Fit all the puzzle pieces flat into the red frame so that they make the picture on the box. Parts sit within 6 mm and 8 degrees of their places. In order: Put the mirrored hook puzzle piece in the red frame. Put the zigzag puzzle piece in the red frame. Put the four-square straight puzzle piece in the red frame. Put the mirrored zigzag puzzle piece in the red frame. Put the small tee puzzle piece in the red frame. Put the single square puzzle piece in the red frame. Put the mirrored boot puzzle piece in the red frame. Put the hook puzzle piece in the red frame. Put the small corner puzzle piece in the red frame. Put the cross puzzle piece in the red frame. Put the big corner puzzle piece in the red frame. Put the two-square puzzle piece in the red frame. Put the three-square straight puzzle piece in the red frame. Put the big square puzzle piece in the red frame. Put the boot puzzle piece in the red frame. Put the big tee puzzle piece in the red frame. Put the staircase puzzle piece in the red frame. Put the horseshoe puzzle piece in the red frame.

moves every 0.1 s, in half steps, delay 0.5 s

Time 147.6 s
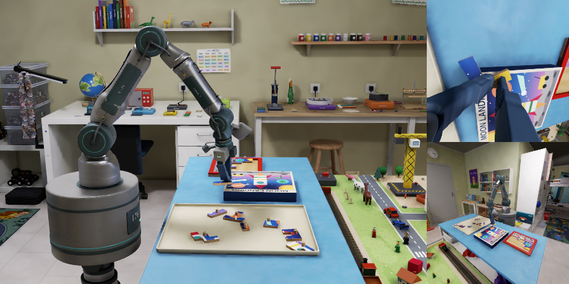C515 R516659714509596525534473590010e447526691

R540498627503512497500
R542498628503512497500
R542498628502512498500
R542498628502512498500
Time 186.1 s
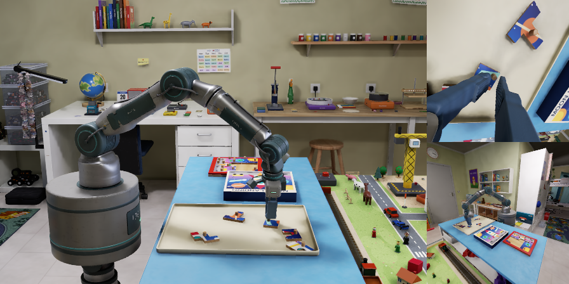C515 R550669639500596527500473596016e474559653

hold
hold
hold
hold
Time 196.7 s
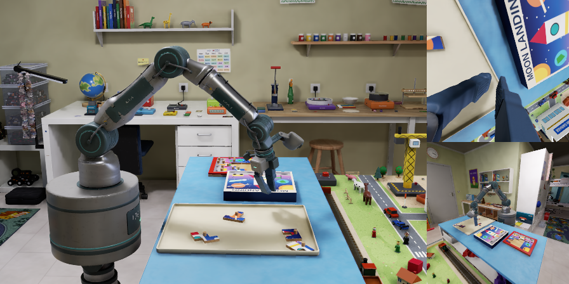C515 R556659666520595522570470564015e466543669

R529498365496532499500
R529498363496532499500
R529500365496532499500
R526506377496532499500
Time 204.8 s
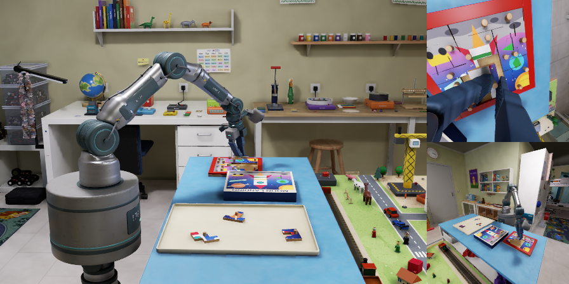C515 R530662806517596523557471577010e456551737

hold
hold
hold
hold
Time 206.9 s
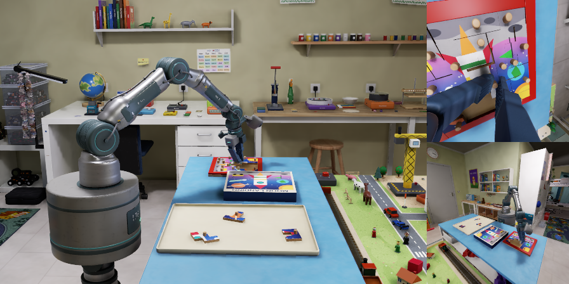C515 R530670809516595526555470578010e458557741

R498498500500500500505
hold
hold
hold
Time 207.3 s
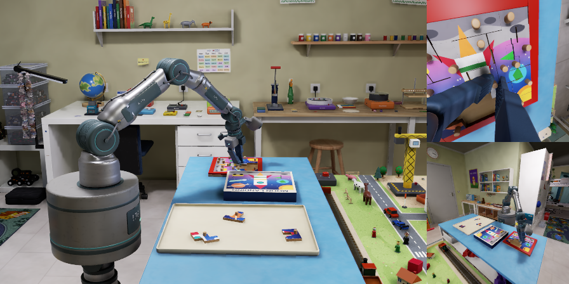C515 R529672809516595526554469578010e458557741

hold
hold
R498494500
R498490500
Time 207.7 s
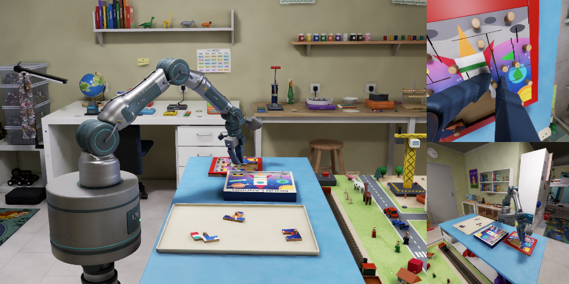C515 R529672809516595526555470578015e458557741

R500478500
R499468496
R499458487500498498500
R496454472
R497452448500498500500
R494460421
R494474394498496502500
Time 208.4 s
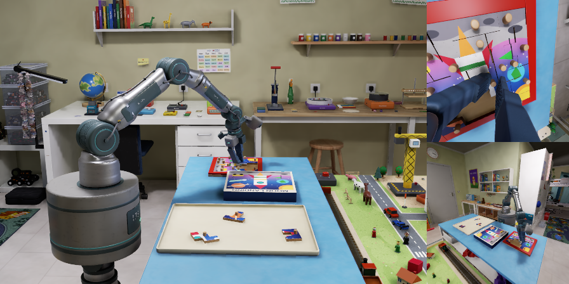C515 R529668809516595526554470578015e458556740

R491486378
R491494369498496500500
R493496370500496500500
R491496369
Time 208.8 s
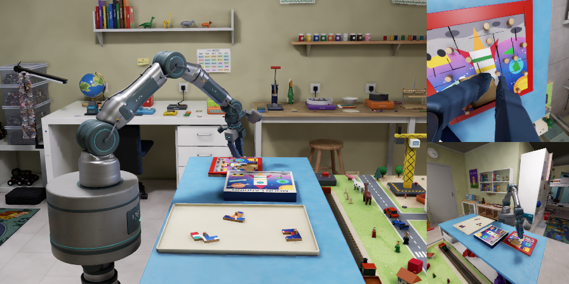C515 R529660800516595526553469579015e455547734

R493498370498496502500
R491498369
R493498372498496502500
R493496372498496502500
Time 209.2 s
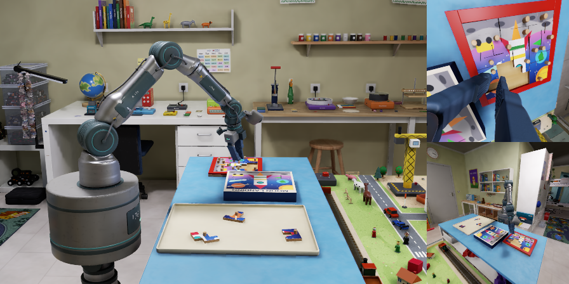C515 R528659775516595526551469580015e454538721

R493498370
R493496370498496500500
R491498369498496500500
R491498371498496500500
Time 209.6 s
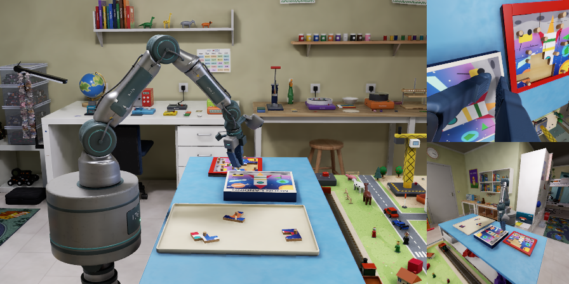C515 R527659749515595526549470582015e453532708

R491498371498496502500
R493498370
R493498370498496502500
R493498372
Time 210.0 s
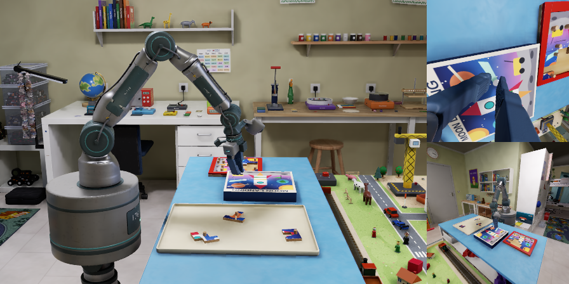C515 R526659723514595526546470583015e451529695

R493498372498496500500
R494498372
R494502372498496502500
R494510382496496501500
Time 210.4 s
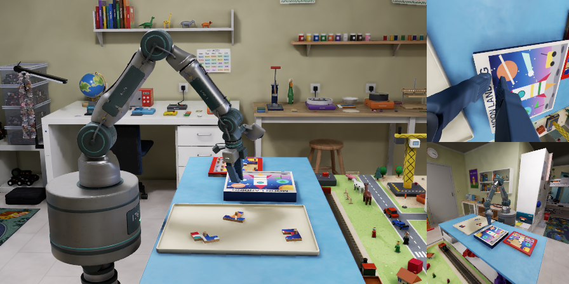C515 R525659697513596526544471585015e451528683

R493520396
R494530421498498502500
R498534444498496500500
R498532471
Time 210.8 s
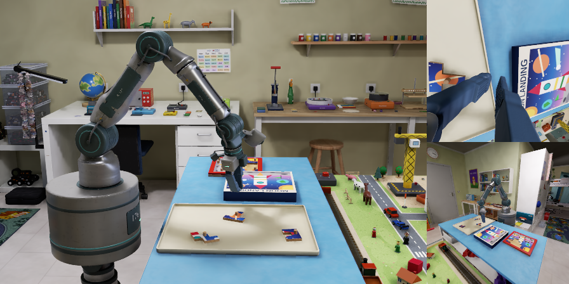C515 R524659671513596526542471586015e451530671

R499522487
R498512498498500502500
hold
hold
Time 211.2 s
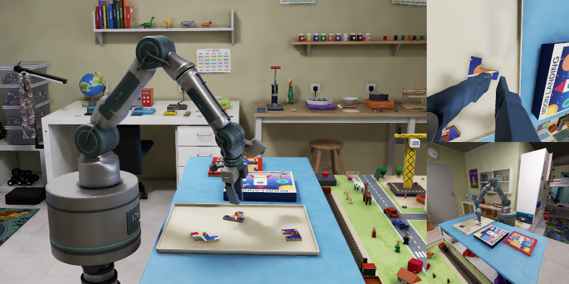C515 R524665653511596526540472587015e455535661

hold
hold
hold
R497498503
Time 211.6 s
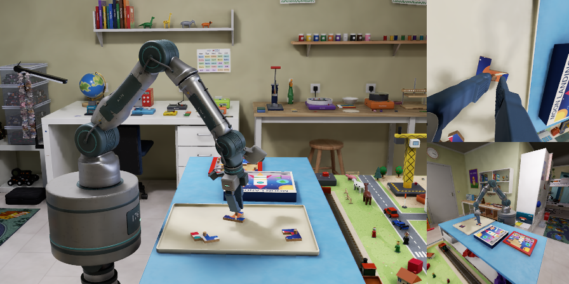C515 R524668651511596525539473588015e456537660

R499498506
hold
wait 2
R498504502
R496512501
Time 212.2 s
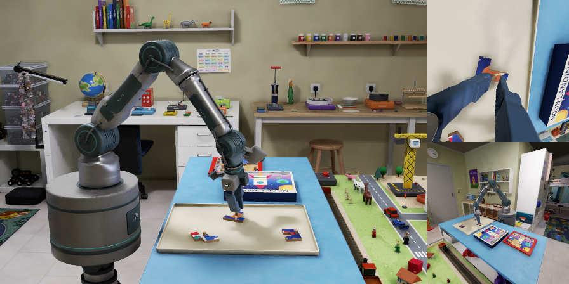C515 R524668652511596525540473588015e456537660

R496518501
R498518500
R498514500
R498510500
R498506500
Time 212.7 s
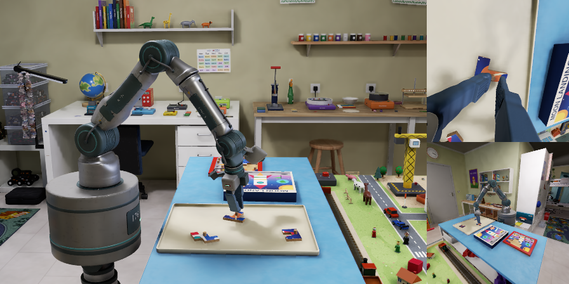C515 R524669652511596525540473588015e457537660

R498504500
hold
hold
hold
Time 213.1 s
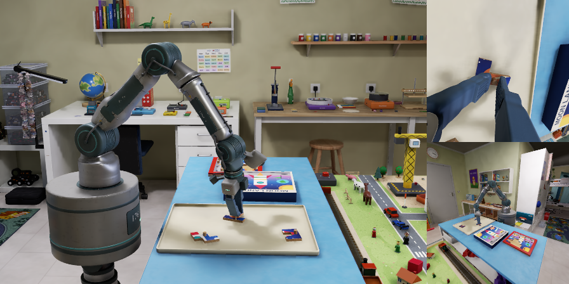C515 R524673652511596525540473588015e459539659

R500500502
R500500502500500500494
hold
hold
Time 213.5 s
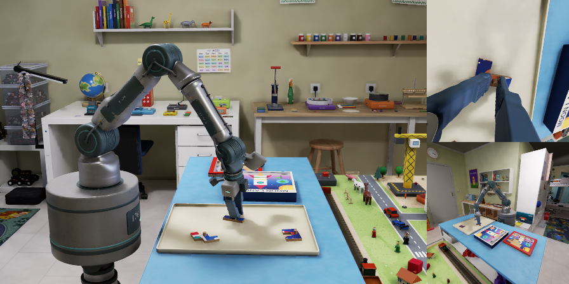C515 R523674652511596525540473588015e459539659

hold
hold
hold
R498494502
R498488502
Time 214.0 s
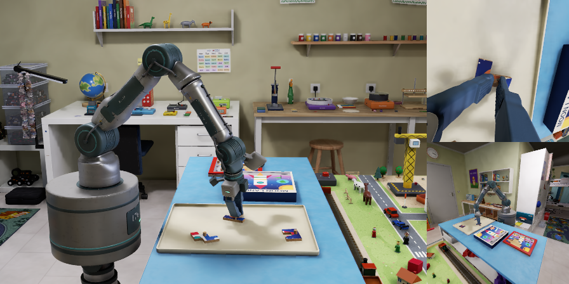C515 R524674652511596525539473588010e459539659

R498476502
R497464503500498500500
R498458508500490500500
R501456516500478500500
R501458535500464500500
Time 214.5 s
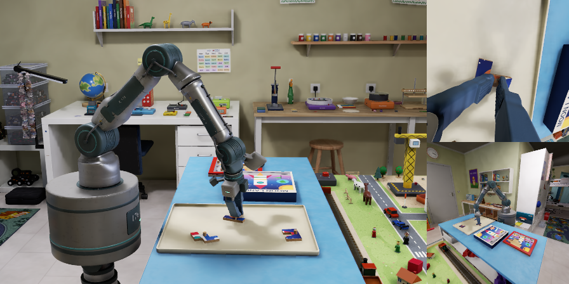C515 R524674652511596525539473588010e459539659

R503458554500452500500
R505466575500440500500
R506476587500434500500
R504488595502432500500
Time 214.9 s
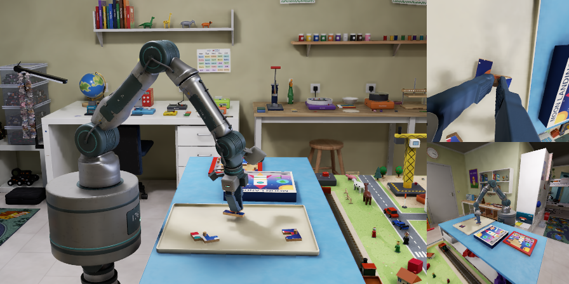C515 R523667653510596525536473589010e456536661

R504494597502432502500
R504498595502430502500
R506498595502430500500
R507498593502432500500
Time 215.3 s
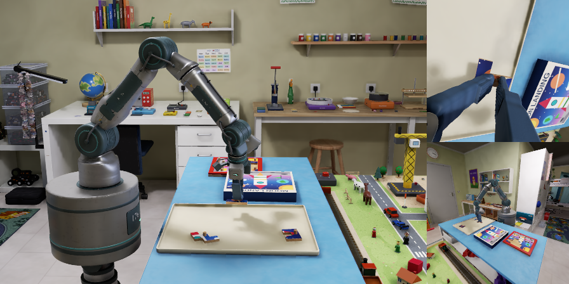C515 R524660664501596527502473596010e456534668

R507498593502432500500
R507498591500432500500
R509498592500432500500
R507498591502432502500
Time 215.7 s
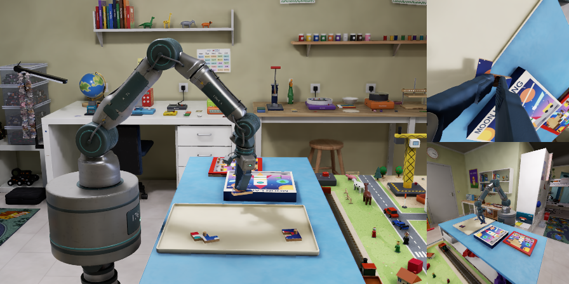C515 R526659683487596524457473586010e461537678

R509498590502432502500
R509498590502432500500
R509498590502432500500
R509496590502432500500
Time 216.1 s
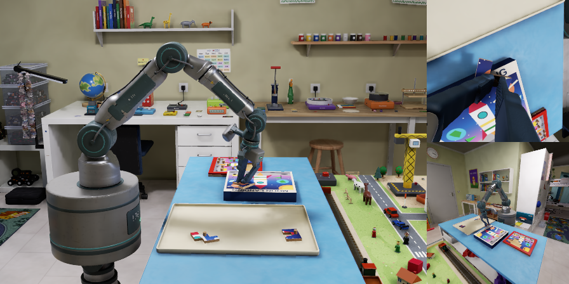C515 R527659702478596515422473556010e466541691

R510498588500432500500
R512498588500432500500
R512498588500432500500
R513498591502432500500
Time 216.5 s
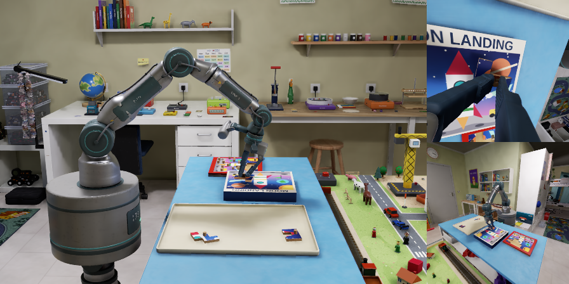C515 R529659721472596503405472513010e469547704

R513496591502432500500
R513498591502430500500
R514498589500430500500
R514502589500432500500
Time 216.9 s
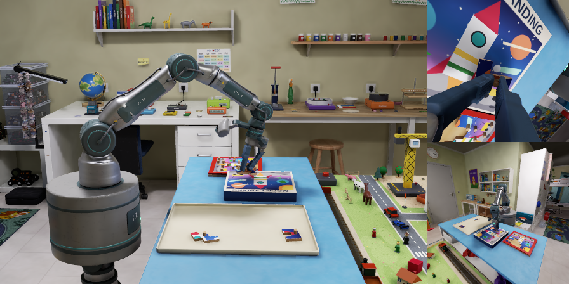C515 R532659739473596489410471467010e470554717

R514506589502434498500
R512512578502438500500
R509516563502444500500
R506522540500456498500
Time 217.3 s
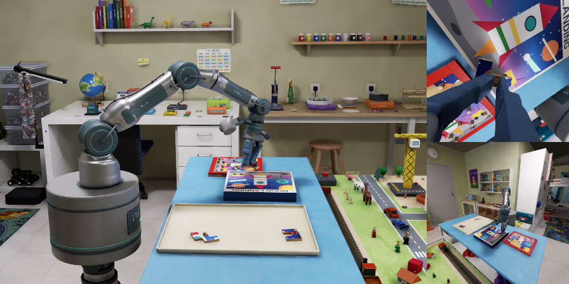C515 R535659758481596478437471428010e470563730

R503524523500470498500
R500524508500484498500
R500524502
R498514498
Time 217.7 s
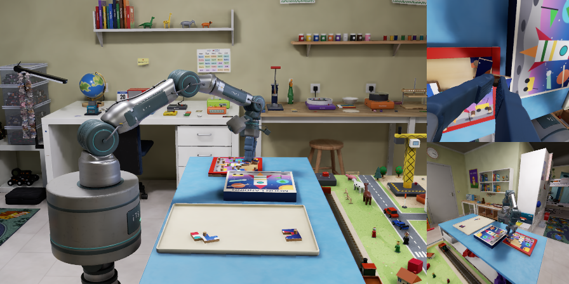C515 R537661775491596472475471408010e469572741

hold
hold
hold
hold
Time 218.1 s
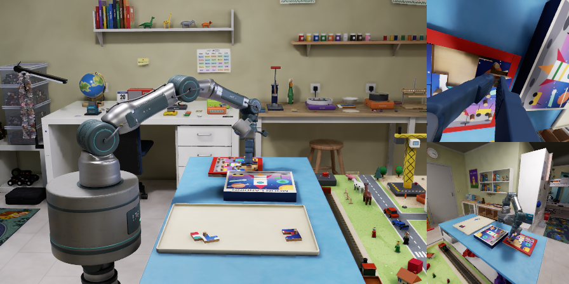C515 R538666780497596471492471405010e468575743

hold
R497496495
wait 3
R498502498502498498500
R498506498504498499500
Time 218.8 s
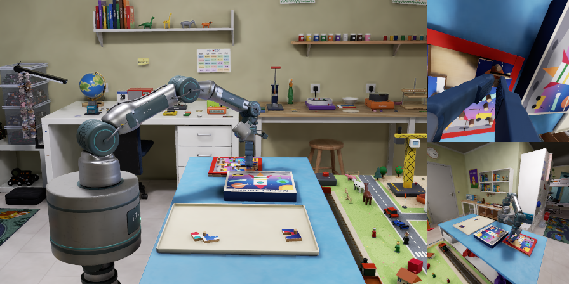C515 R538668780498596471492471405010e468575744

R498508498
R498510500
R498510498
R499508496502502498500
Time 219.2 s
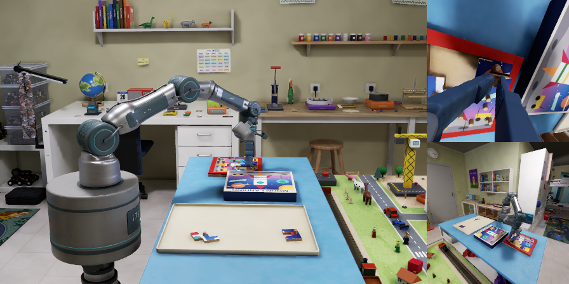C515 R538668780498596472493472404010e468575743

R499504496
R498502498
hold
hold
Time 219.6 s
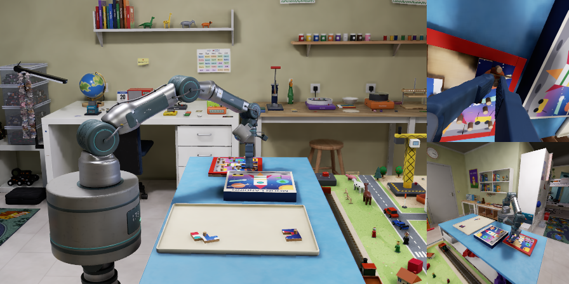C515 R539671780498596473493473404010e469575743

R498498498500500500505
hold
hold
hold
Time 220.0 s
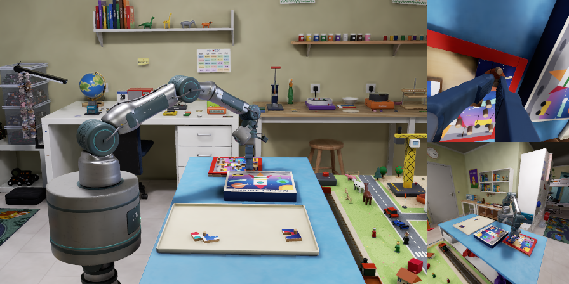C515 R539672779498596474492474404010e469575743

hold
hold
R497494497
R497490497
